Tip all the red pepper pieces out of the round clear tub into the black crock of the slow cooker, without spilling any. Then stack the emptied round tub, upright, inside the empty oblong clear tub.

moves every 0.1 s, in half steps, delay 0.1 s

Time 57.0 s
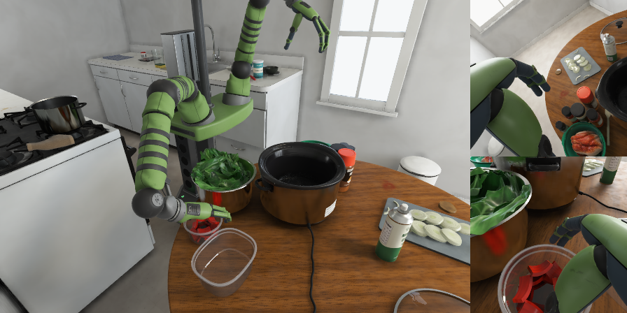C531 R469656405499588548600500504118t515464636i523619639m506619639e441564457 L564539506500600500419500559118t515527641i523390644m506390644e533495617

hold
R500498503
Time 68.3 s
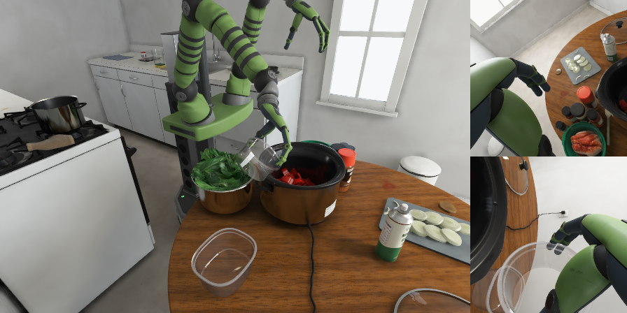C531 R515599411452576456562494422117t515474642i523606644m506606644e467503509 L564539506500600500419500559118t515527641i523390644m506390644e533496617

R454506444515536464500
R455508446512534464500
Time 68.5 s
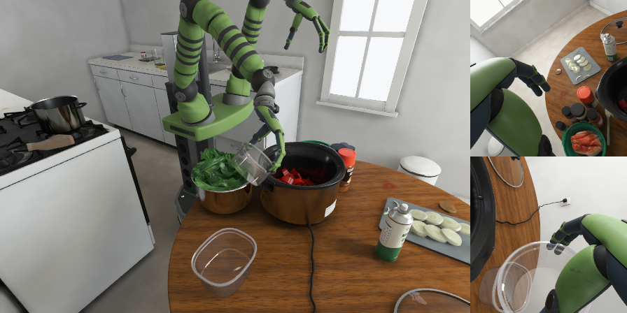C531 R512600407455582465553493416117t515474642i523606644m506606644e466504506 L564539506500600500419500559118t515527641i523390644m506390644e533496617

R455510446511536463500
R456512447509536464500
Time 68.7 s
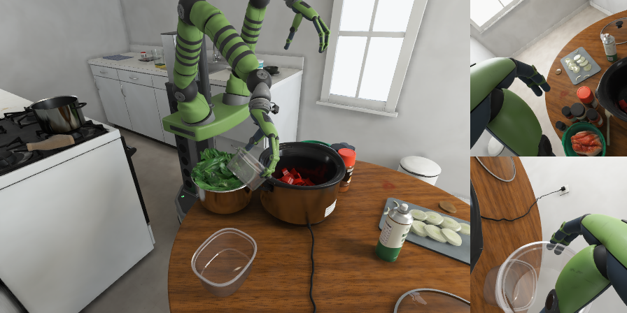C531 R509601403461588472544491411117t515474642i523606644m506606644e465505504 L564539506500600500419500559118t515527641i523390644m506390644e533496617

R458514449508536463500
R459516450505536463500
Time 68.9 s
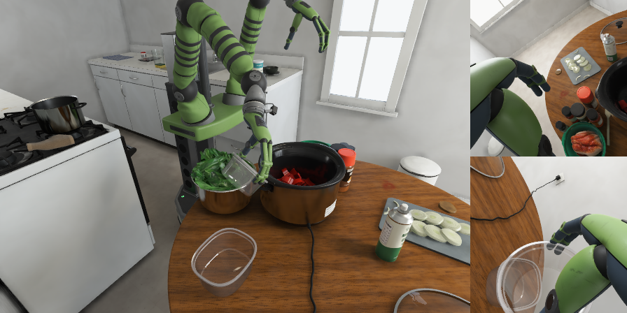C531 R505603399467592478533490406117t515474642i523606644m506606644e464506501 L564539506500600500419500559118t515527641i523390644m506390644e533496617

R459518450502536463500
R461520451501536465500
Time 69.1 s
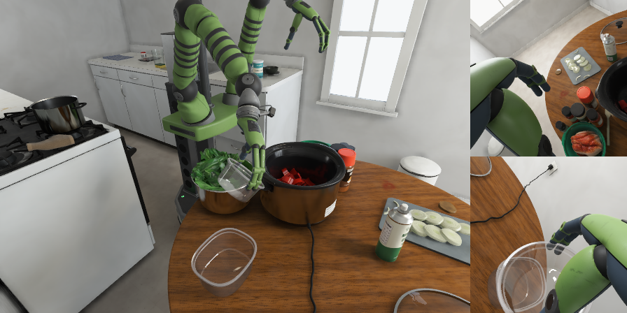C531 R503604395475595483523489403117t515474642i523606644m506606644e463508498 L564539506500600500419500559118t515527641i523390644m506390644e533496617

R462524453498536465500
R464524454496538466500
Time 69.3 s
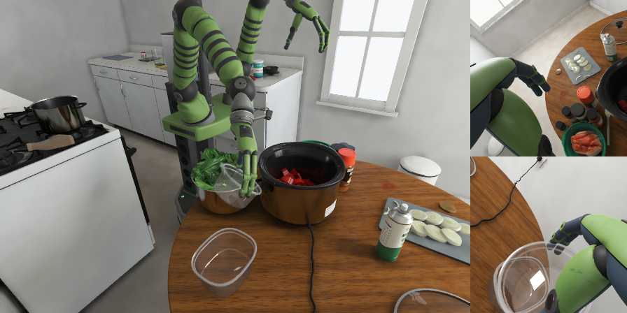C531 R500607391483597485511487401117t515474642i523606644m506606644e462509496 L564539506500600500419500559118t515527641i523390644m506390644e533496617

R465526455494538466500
R469528457494538466500e525524480
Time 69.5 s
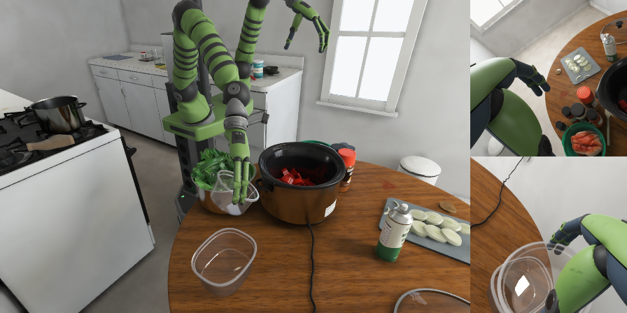C531 R498609387491599486500486401117t515474642i523606644m506606644e463511494 L564539506500600500419500559118t515527641i523390644m506390644e533496617

R471532458489540468500e534526482
R474534461489540468500e545528485
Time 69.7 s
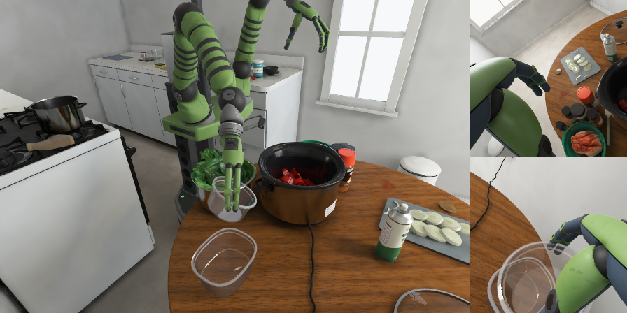C531 R496611383499599485488485402117t515474642i523606644m506606644e465513493 L564539506500600500419500559118t515527641i523390644m506390644e533495617

R475536462487540471500
R475538465485540472500
